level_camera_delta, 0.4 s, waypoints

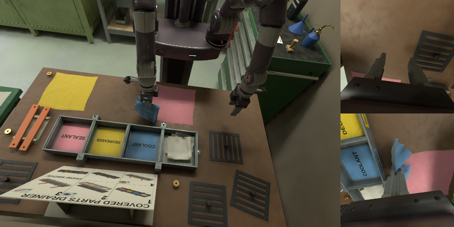R -50 676 471, 0 100 0, 9 0 100, 3. L 371 687 475, 0 100 0, -8 0 -100, 54. Base. Camera 812, 7 85 53, 100 -8 0

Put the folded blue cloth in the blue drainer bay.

R487578368500500500497 L500500500500500500500 B500500500
